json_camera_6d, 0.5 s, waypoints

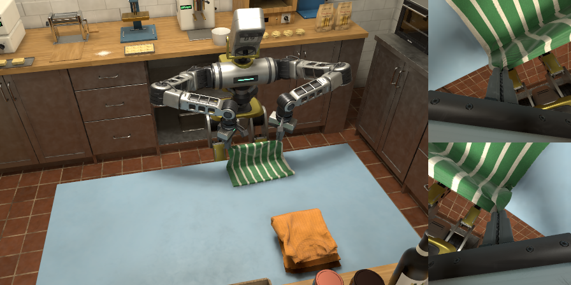R 59 13 1591, 0 68 73, -49 63 -59, 2. L 291 -21 1634, 0 68 73, -87 -37 33, 2. Base. Camera 1932, -2 -79 -62
{"right": {"position": [0.059, 0.013, 1.591], "rotation": [0.869, 0.363, -0.335, -0.494, 0.635, -0.594], "gripper": 0.002}, "left": {"position": [0.291, -0.021, 1.634], "rotation": [-0.497, 0.636, -0.590, -0.868, -0.367, 0.335], "gripper": 0.002}, "base": [0.000, 0.000, 0.000]}

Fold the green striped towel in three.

{"right": {"position": [0.070, 0.055, 1.564], "rotation": [0.868, 0.407, -0.286, -0.497, 0.681, -0.538], "gripper": 0.000}, "left": {"position": [0.301, 0.018, 1.611], "rotation": [-0.498, 0.686, -0.530, -0.867, -0.407, 0.288], "gripper": 0.003}, "base": [0.000, 0.000, 0.000]}
